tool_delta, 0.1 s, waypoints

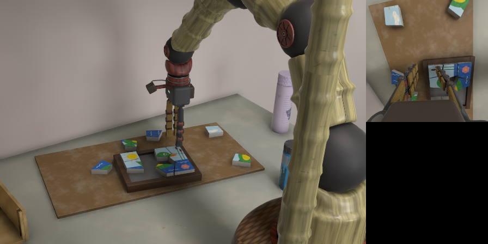R 7 775 1377, 0 100 0, 29 0 -96, 54. Camera 851, 2 47 88, 100 -4 0

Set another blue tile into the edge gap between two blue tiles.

R557467500500500495500
